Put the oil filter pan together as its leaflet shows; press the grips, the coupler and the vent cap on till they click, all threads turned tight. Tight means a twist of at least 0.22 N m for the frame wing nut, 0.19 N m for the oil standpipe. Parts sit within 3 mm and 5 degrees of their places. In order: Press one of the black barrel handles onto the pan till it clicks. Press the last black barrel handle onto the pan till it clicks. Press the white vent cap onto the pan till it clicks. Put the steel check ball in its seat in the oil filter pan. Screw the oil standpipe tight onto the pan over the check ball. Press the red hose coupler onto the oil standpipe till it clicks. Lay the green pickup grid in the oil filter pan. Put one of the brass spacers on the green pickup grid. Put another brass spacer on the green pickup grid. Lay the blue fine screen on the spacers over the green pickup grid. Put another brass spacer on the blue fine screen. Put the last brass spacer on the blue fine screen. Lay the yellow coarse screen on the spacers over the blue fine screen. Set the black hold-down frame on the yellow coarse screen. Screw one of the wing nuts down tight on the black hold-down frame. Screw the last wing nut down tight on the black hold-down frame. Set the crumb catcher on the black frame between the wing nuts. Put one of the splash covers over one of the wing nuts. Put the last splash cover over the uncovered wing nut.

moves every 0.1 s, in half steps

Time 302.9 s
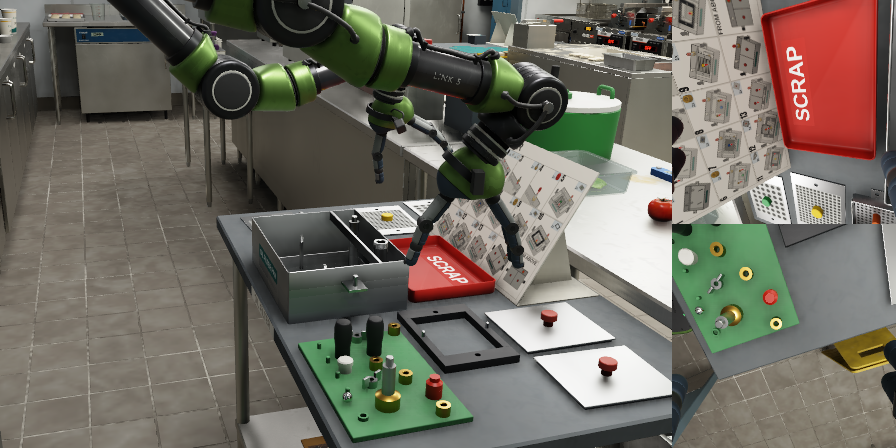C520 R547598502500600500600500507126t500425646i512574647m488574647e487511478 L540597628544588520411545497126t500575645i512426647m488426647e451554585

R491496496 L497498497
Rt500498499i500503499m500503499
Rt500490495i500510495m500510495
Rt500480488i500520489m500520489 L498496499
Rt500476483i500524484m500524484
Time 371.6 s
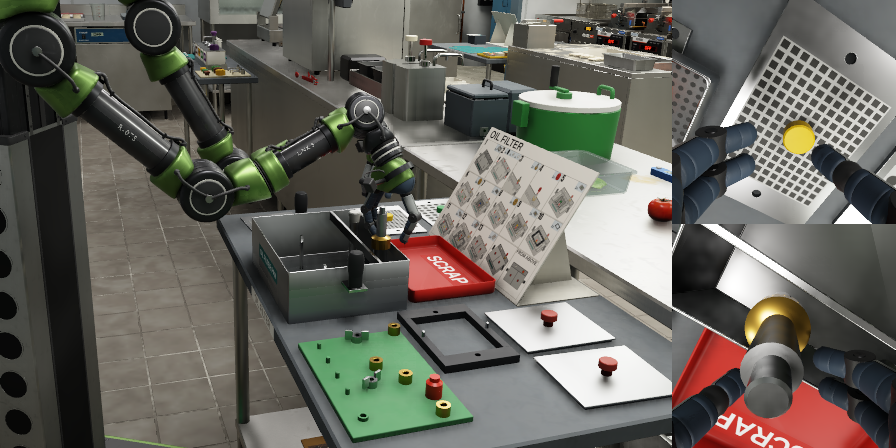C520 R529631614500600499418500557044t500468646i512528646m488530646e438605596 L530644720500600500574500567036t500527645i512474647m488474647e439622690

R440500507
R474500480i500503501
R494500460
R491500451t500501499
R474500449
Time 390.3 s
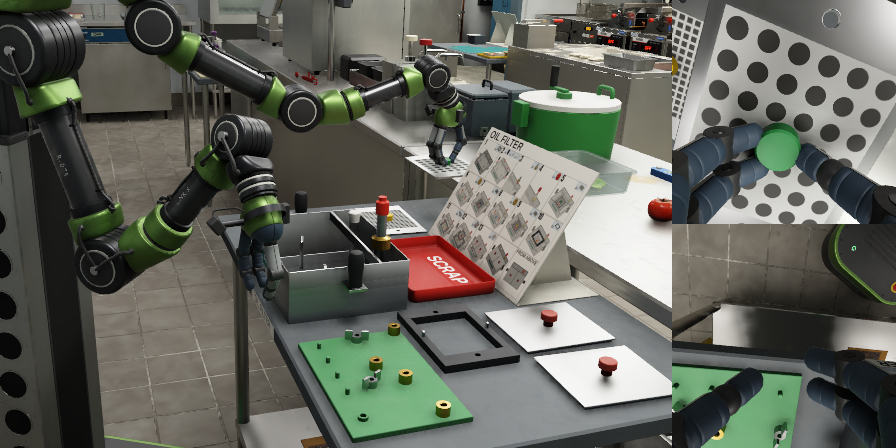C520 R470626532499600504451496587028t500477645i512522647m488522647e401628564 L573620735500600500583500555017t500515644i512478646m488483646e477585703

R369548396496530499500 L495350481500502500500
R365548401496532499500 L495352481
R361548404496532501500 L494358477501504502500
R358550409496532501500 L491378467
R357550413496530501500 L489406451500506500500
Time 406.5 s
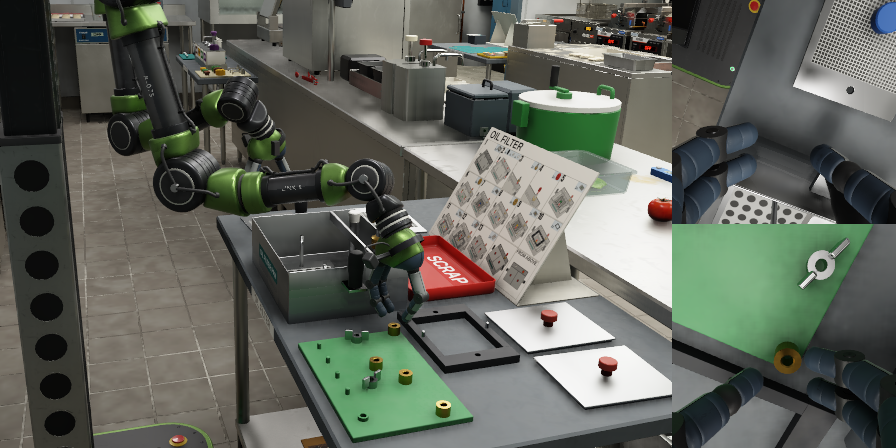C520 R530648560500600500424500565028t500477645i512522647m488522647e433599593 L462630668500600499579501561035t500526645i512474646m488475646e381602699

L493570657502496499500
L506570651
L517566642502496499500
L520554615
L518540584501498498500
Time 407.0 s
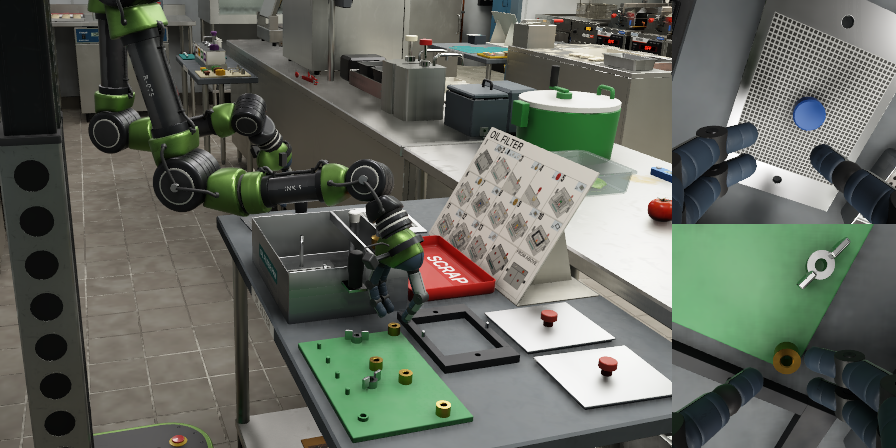C520 R530648560500600500424500565028t500477645i512522647m488522647e433599593 L465644697499600500578501563035t500526645i512474646m488475646e368602705

L511524549
hold
L500502506
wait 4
L498500501
hold
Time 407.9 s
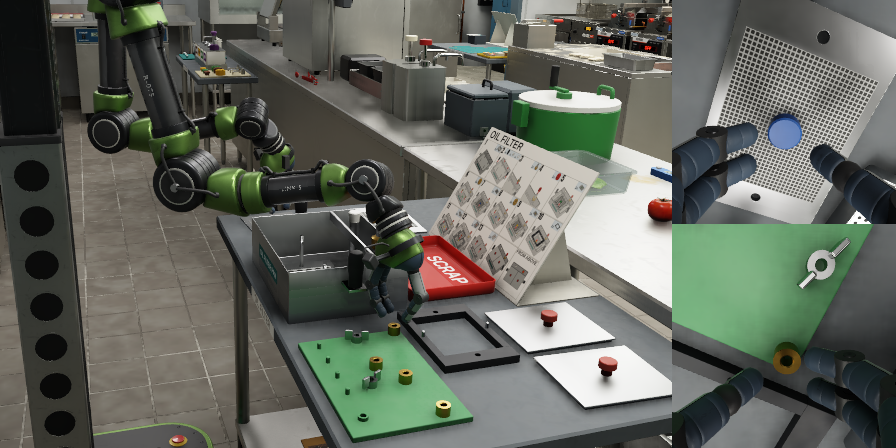C520 R530648560500600500424500565028t500477645i512522647m488522647e433599593 L466646702500600500578500563035t500526645i512474646m488475646e367602705

hold
R498512501
R499526502
R499536502
R499536502499500498500t500503501i500496500m500495500
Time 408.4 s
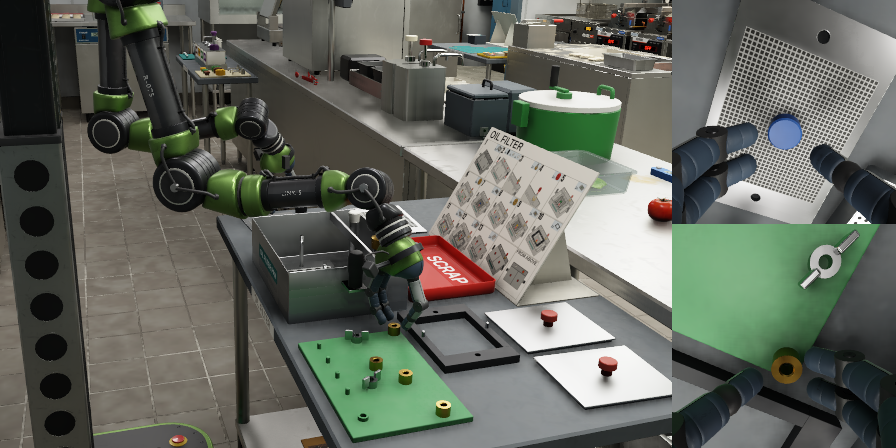C520 R530652560500600500424500565027t500477645i512522647m488522647e433599593 L466646702500600500578500563035t500526645i512474646m488475646e367602705

R498526501t500504501i500495500
R496514501t500504500i500495500m500495500 L498500501
Rt500506500i500495500m500494500
Rt500506500i500495500m500494500
Ri500495500m500494500
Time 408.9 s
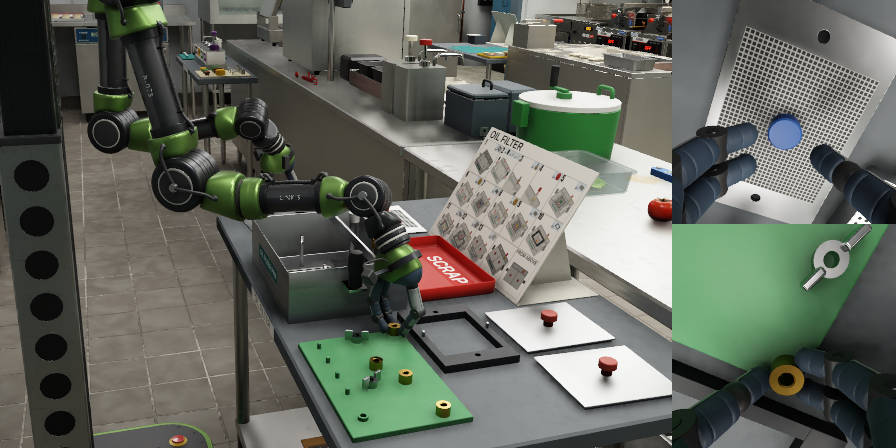C520 R530655560501600500424501565014t500483646i512516647m488514647e432599593 L466646702500600500578500563035t500526645i512474646m488475646e368602705

Rt500501500i500499500m500494500
Rt500504498i500498499m500498499
R498496501t500508497i500494498m500496498
R496478501t500512495i500491497m500494497
R497448503i500492497
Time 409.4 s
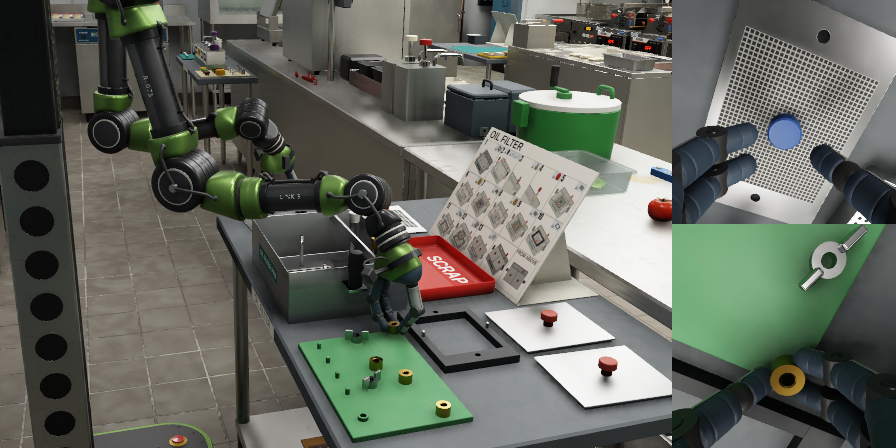C520 R529653560500600500424500565011t500486645i512515647m488512647e432599593 L466646702500600500578500563035t500526645i512474646m488475646e368602705

R494408508i500491497m500493497
R489376515t500509497
R482354527500498500500m500492497
R475352540501496502500t500510496i500490496
R462374562501494502500
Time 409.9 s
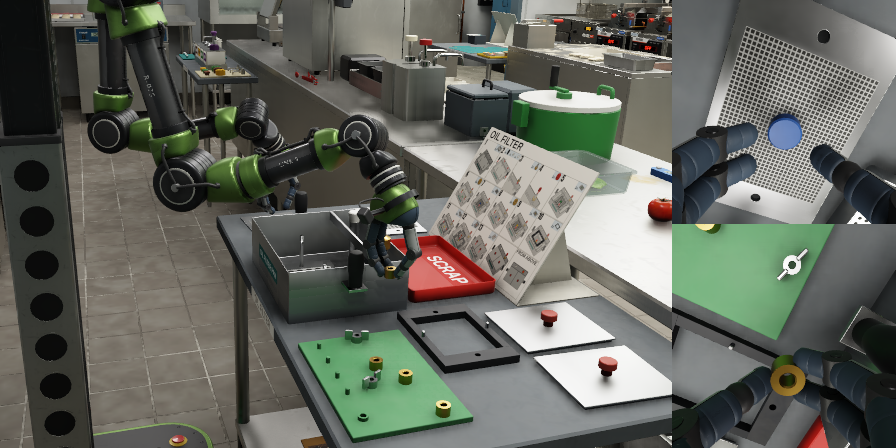C520 R527629564501600500424501565010t500486645i512515647m488512647e432599594 L466646702500600500578500563035t500526645i512474646m488475646e368602705

R450408585502492501500
R434450610502488501500
R424484627501486502500
R418512637501486504500
R417528640501488504500
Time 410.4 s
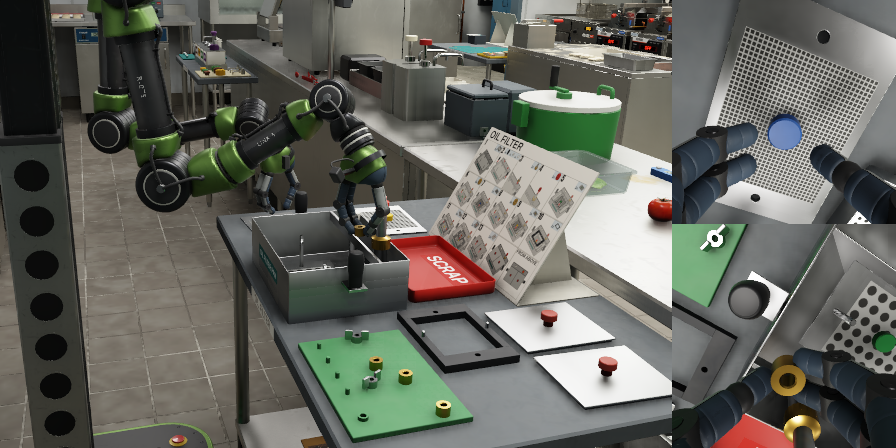C520 R514618587500600500419500558010t500486645i512515647m488512647e422601598 L466646702500600500578500563035t500526645i512474646m488475646e368602705

R417536640502488501500
R416540638502486501500
R416540638502486501500
R418540637503486503500
R419540635502486501500
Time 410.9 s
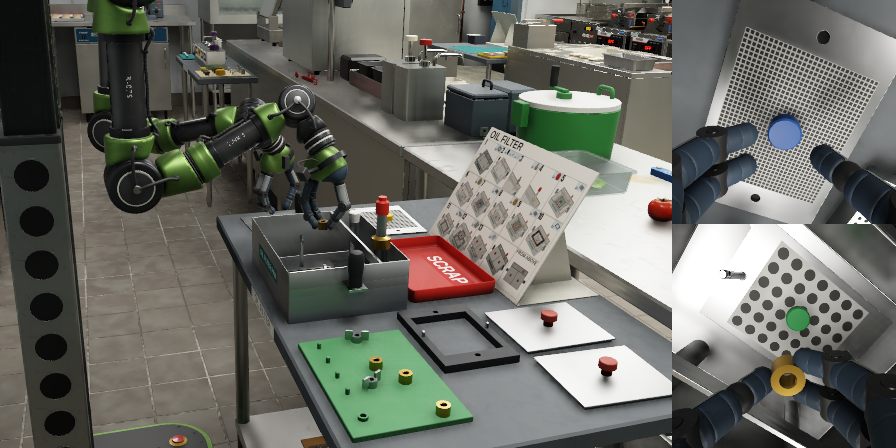C520 R496626617499600500413499550010t500486645i512515647m488512647e406602597 L466646702500600500578500563035t500526645i512474646m488475646e368602705

R425540625502488501500
R440542596502490501500
R459540566
R478530535502496501500
hold
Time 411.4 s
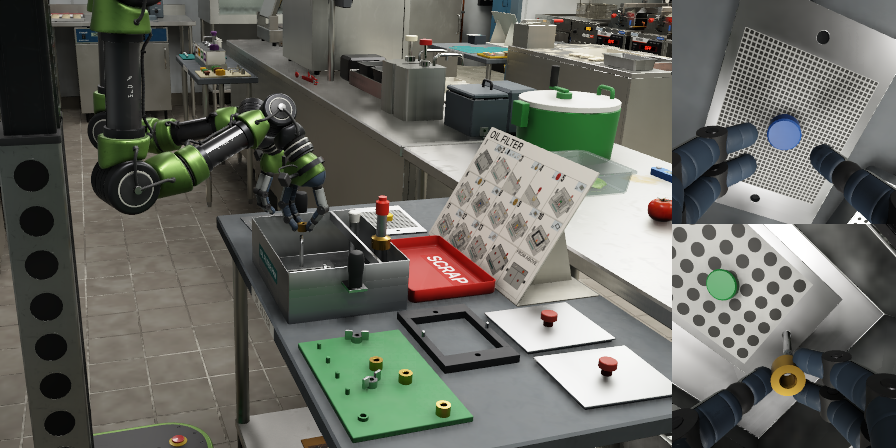C520 R485635637499600501410499544010t500486645i512515647m488512647e404602593 L466646702500600500578500563035t500526645i512474646m488475646e368602705

R495504503
hold
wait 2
R498502499
R498506499
R498510499
